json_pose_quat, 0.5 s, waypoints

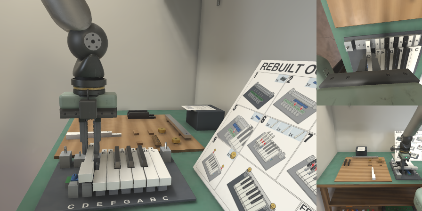R 142 -311 63, 0 0 -100, -2 -100 0, 13. Base. Camera -345 -347 262, 95 -22 -21, -21 -98 4
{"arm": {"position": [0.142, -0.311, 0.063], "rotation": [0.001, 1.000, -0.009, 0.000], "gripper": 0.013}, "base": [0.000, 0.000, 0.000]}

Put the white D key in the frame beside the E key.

{"arm": {"position": [0.142, -0.311, 0.047], "gripper": 0.000}}
